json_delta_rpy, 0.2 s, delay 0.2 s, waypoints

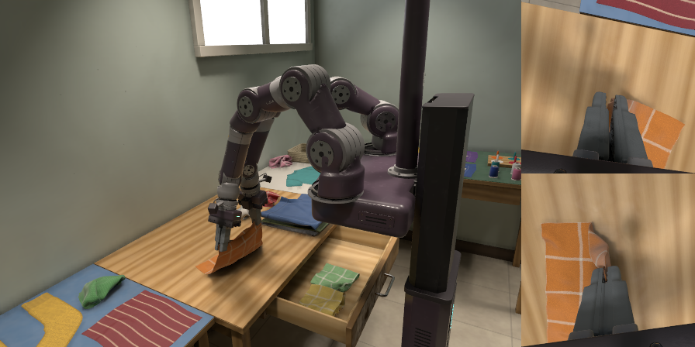R 436 -2 924, 2 -17 -98, -100 -1 -1, 3. L 438 198 922, 1 34 -94, 100 1 2, 8. Base. Camera -225 917 1485, 53 -78 -32, -84 -54 -7

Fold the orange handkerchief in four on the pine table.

{"right": {"position": {"x": -9.4, "y": -0.9, "z": -5.5}, "rotation": {"roll": 0.0, "pitch": 0.2, "yaw": 0.0}, "grip": 0.00}, "left": {"position": {"x": -8.6, "y": 0.1, "z": -5.9}, "rotation": {"roll": -0.1, "pitch": 0.2, "yaw": 0.0}, "grip": 0.05}, "base": {"forward": 0.1, "left": 0.5, "turn_left": 0.0}}
